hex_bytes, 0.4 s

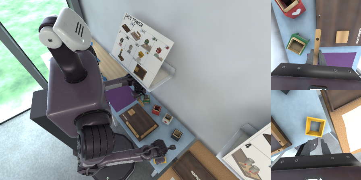R 119 976 197, 0 100 0, 30 0 -95, 32. L 19 1010 653, 0 100 1, -86 1 -51, 13. Base. Camera 1089, -1 80 59, 100 1 0

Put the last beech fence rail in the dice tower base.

804804803800800800B5EC7E7F67C280680D73EFFF800800800
